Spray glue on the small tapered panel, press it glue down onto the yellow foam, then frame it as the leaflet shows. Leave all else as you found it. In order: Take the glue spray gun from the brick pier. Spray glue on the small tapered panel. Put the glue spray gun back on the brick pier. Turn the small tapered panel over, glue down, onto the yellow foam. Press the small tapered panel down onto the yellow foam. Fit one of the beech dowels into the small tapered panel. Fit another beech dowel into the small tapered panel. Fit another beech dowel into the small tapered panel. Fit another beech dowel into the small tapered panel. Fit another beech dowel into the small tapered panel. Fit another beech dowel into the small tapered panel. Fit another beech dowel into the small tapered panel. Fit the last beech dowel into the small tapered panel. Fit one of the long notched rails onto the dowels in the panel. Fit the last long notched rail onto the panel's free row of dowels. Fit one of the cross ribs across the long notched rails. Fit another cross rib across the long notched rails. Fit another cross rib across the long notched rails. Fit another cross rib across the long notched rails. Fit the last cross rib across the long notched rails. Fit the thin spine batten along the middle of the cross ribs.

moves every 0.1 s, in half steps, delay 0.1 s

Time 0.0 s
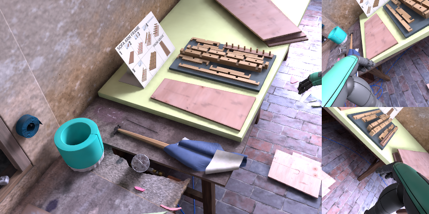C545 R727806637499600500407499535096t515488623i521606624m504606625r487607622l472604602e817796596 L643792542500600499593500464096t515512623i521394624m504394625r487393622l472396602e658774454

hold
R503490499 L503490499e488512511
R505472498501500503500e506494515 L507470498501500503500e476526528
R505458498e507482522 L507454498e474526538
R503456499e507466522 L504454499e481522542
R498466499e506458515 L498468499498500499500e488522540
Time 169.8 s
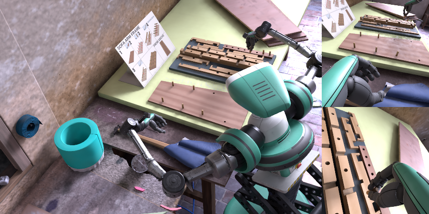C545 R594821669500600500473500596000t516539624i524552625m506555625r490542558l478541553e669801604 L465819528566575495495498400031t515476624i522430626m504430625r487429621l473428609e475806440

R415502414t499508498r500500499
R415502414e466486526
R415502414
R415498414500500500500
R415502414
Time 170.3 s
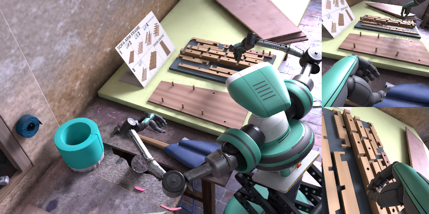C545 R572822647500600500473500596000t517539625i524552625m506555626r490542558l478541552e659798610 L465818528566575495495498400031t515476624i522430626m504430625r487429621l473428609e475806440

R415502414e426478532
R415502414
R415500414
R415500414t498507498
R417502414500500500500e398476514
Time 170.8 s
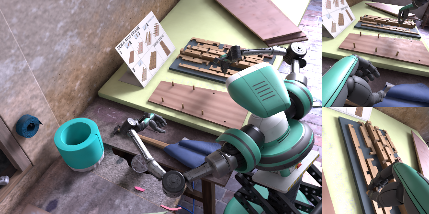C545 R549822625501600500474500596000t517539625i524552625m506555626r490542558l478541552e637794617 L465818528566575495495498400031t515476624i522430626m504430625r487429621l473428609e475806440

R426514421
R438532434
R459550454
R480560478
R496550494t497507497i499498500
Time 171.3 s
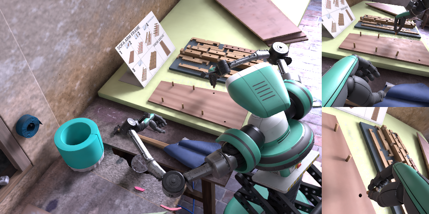C545 R535831611501600501474500597000t516539625i524552625m506555626r490542558l478541552e619794619 L465819528566575495495498400031t515476624i522430626m504430625r487429621l473428609e475806440

R503526499
hold
hold
hold
R504508501504500501500
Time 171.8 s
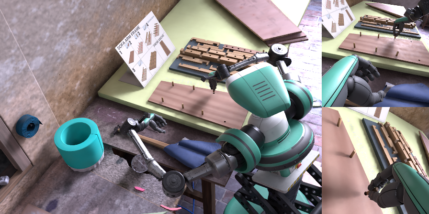C545 R536835611501600500474500597000t516539624i524552626m506555626r490542558l478541552e620796619 L465818528566575495495498400031t515476624i522430626m504430625r487429621l473428609e475806440

R504516501505500504500
R504520501
R503516499501500503500
hold
R500502500
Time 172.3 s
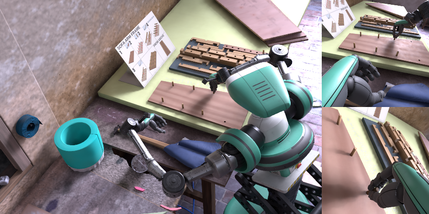C545 R536839611499600503474497596000t516539624i524552626m506555626r490542558l478541552e621798619 L465819528566575495495498400031t515476624i522430626m504430625r487429621l473428609e475806440

R500500500
hold
hold
R500502500
R500508500
hold
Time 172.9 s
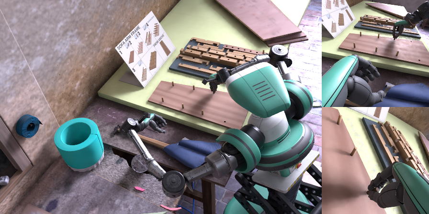C545 R536839611499600503474497596000t516539624i524552626m506555626r490542558l478541552e621798619 L465819528566575495495498400031t515476624i522430626m504430625r487429621l473428609e475806440

R503504499
hold
hold
R500498500t497506498m500494497
Rt499503499i500499500m500497499
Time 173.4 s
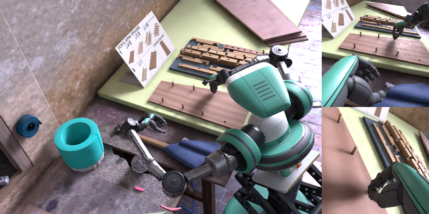C545 R536840611499600503474497596000t516539624i524552626m506555626r490542558l478541552e621798619 L465819528566575495495498400031t515476624i522430626m504430625r487429621l473428609e475806440

Rt500499500i500501500m500501500
Rt500499500
Rt500498500i500502500m500502500
Rt500498500i500503500m500502500
Rt500496500i500505500m500504500
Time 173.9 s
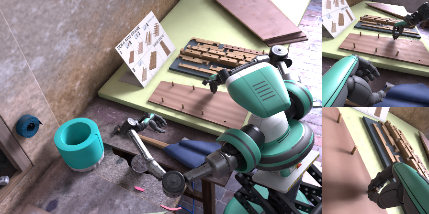C545 R536840611499600503474497597003t516537625i524553626m506557626r490542558l478541552e621798619 L465819528566575495495498400031t515476624i522430626m504430625r487429621l473428609e475806440

Rt500491500i500513500m500509499r500500502l500500502
Rt500489500i500514500m500511499l501498505
Rt500492500m501508500r500498506
Rm501504500r500499505l500500503
Ri500501500r500499505l500500502
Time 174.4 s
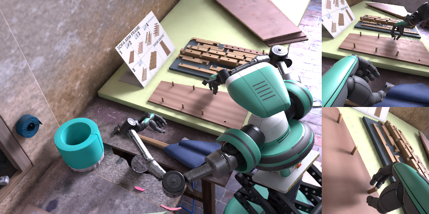C545 R536840611499600503474497596027t515526625i524568626m506568626r490541562l479539557e621798619 L465819528566575495495498400031t515476624i522430626m504430625r487429621l473428609e475806440

Rr500500502l500500502
Rr500500502l501499502
hold
hold
R500498500
R500486500
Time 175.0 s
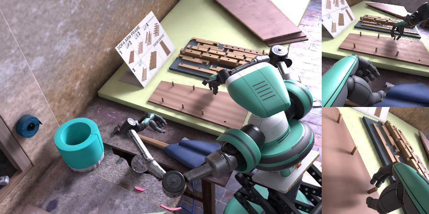C545 R536840611499600503474497596028t515525625i524568626m507569625r490540566l479539559e621798619 L465819528566575495495498400031t515476624i522430626m504430625r487429621l473428609e475806440

R500466500e499480497
R505440504500502500500e501470496
R511420510e508464494
R537430534500506500500
R568456559500512500500
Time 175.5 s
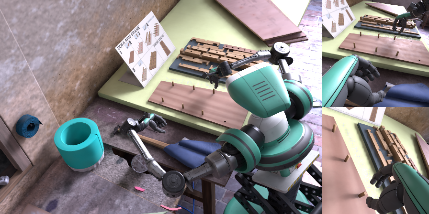C545 R539825614499600503476497597028t515525625i524568626m507569625r490540566l479539559e624792618 L465818528566575495495498400031t515476624i522430626m504430625r487429621l473428609e475805440

R590484577498516499500
R596494584498516499500
R596496584498518499500
R597496582498518499500
R598496583499518497500
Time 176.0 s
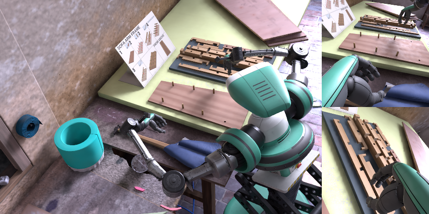C545 R564823634499600501491499600028t515525625i524568626m507569625r490540566l479539559e649797614 L465819528566575495495498400031t515476624i522430626m504430625r487429621l473428609e475806440

R598496584501516498500
R596496584500516500500
R596498584500518500500
R597498582498518499500
R597496582499516497500
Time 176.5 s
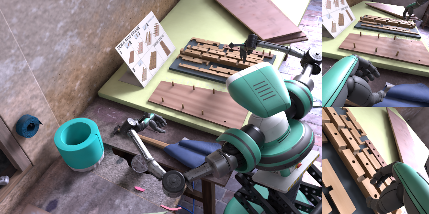C545 R589822656499600500506500600028t515525625i524568626m507569625r490540566l479539559e665800606 L465818528566575495495498400031t515476624i522430626m504430625r487429621l473428609e475806440

R597496582501516498500
R596496584500518500500
R598498583500518500500
R597502582500516500500
R575522564500512500500
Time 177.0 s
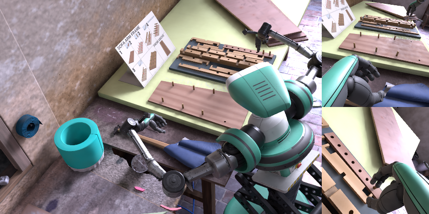C545 R615822678499600498520502598028t515525625i524568626m507569625r490540566l479539559e671801602 L465818528566575495495498400031t515476624i522430626m504430625r487429621l473428609e475806440

R546544539501508498500
R519542517
R505520504502502501500
hold
hold
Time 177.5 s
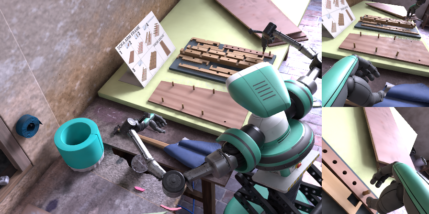C545 R621829683499600499525502597028t515525625i524568626m507569625r490540566l479539559e673802600 L465819528566575495495498400031t515476624i522430626m504430625r487429621l473428609e475806440

R500498500
hold
R500504500t500504500i500495500m500496500
R497518501t500506500i500494500m500494500
R496530501i500494500
R496534499t499505500i500494500m500494500
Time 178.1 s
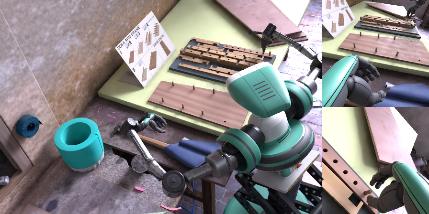C545 R621832683499600499524501597018t516530625i524563626m507564626r490540566l479539559e673802600 L465818528566575495495498400031t515476624i522430626m504430625r487429621l473428609e475806440

R498530499t499505500i500494500m500494500
R500516500t500505500i500493500m500494500
Rt500505500i500493500m500494500
Rt500505500i500493500m500494500
Rt500505500m500494500
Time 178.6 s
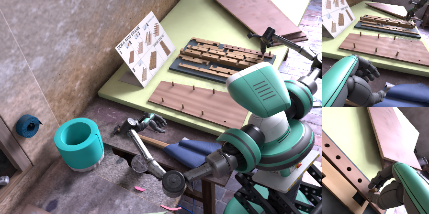C545 R620836683499600499525501597004t515536625i524554626m507556626r490540566l479539559e673803599 L465818528566575495495498400031t515476624i522430626m504430625r487429621l473428609e475806440

Rt500503499i499497499m500498499
Rt501507497i499496498m499497497r500500498l500500498
Rt501508497i499497498m499497497r500500497
Rt501509497i500498499m500495498l501500497
R501494498t501508498i500501500r500500497
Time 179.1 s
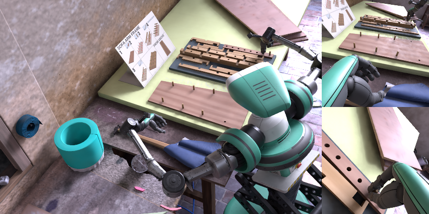C545 R620836683499600499525501597000t515537624i523548625m506555625r490540563l479539557e673803599 L465819528566575495495498400031t515476624i522430626m504430625r487429621l473428609e475806440

R502478501r500500497l500500498
R498456499500498500500l500501498
R492432493498494499500t501507498m499495498r500501498
R481424483497484501500
R455446464495466502500
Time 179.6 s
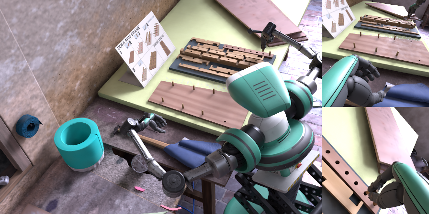C545 R619824682499600498519502598000t515537625i523548625m506555626r490541560l479540555e672802601 L465818528566575495495498400031t515476624i522430626m504430625r487429621l473428609e475806440

R435476444492450506500
R423494433492442506500t501509498i501502501m500494498
R420500430492440506500t501510497m500494497r500501499l500500499
R420500426494438506500m500493497r500501498
R423500423494438506500i500499499l500501498
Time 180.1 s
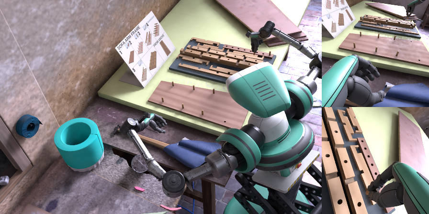C545 R599821665498600491469508595000t515539624i524550626m506555627r490542559l479540554e673801600 L465819528566575495495498400031t515476624i522430626m504430625r487429621l473428609e475806440

R424502419496438507500i499498499
R425502417497438508500r499500499
R427502416499438508500i500501500
R431500413499438508500
R432500409500438506500
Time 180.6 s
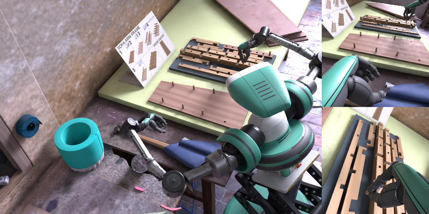C545 R580821643498599489423505564000t515538624i523548625m507555626r490542558l478541552e672801601 L465819528566575495495498400031t515476624i522430626m504430625r487429621l473428609e475806440

R435498406502438507500
R438498405502438507500
R441496401502438507500e476496519
R444496398504438508500e473492523
R449494396504438508500e471492522
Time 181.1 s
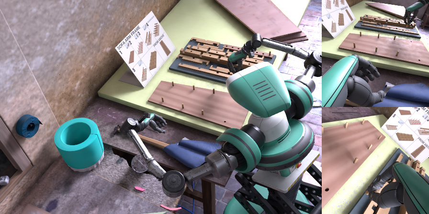C545 R564820619498600492401499514000t515538624i523548625m507555626r490542558l478541552e666800606 L465818528566575495495498400031t515476624i522430626m504430625r487429621l473428609e475805440

R452498395504438506500m499492496r500501499
R454498393504438506500
R457498390504438506500
R463498386504438506500
R466502385505438504500
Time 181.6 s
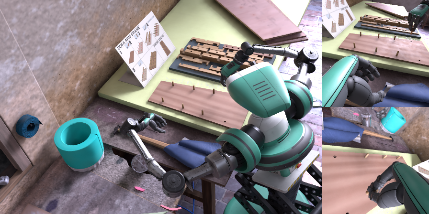C545 R552820591497600496409496458000t515538624i523548625m506555626r490543557l478541552e652800613 L465818528566575495495498400031t515476624i522430626m504430625r487429621l473428609e475806440

R468506383504438501500e418492529
R471506380504438501500
R477514382504442499500
R481532396503450499500
R488550420501462498500
